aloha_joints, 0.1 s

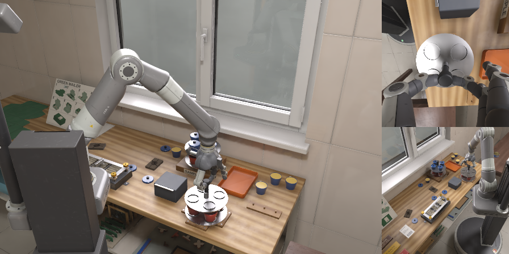R joints 74 30 -1 109 -11 47 -52, 197 -498 161, 0 -1 -100, 81 -59 1, 22, tips 0 -24 157, 30 94 177, 0 21 159, -30 95 176. Torso joints 785. Base. Camera -1019 -420 1098, 88 -1 -48, -1 -100 0
[1.286, 0.516, -0.020, 1.907, -0.197, 0.828, -0.908, 0.15, 0.000, -0.024, 0.157, 0.030, 0.094, 0.177, 0.000, 0.021, 0.159, -0.030, 0.095, 0.176, 0.785, 0.000, 0.000, 0.000]

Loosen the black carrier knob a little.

[1.282, 0.515, -0.023, 1.912, -0.197, 0.828, -0.902, 0.05, 0.000, -0.013, 0.151, 0.030, 0.094, 0.177, 0.000, 0.003, 0.149, -0.030, 0.095, 0.176, 0.785, 0.000, 0.000, 0.000]
